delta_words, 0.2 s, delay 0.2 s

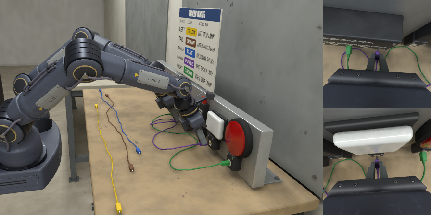R 161 436 909, 44 89 13, 28 0 -96, 12. L 79 436 1116, 44 89 13, 28 0 -96, 12. Base. Camera 496, 1 33 94, 100 -4 0

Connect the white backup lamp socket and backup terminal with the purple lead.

R right 14 up 1 away 4 close 12 L right 14 up 1 away 4 tipaway 0 close 12 B500500500
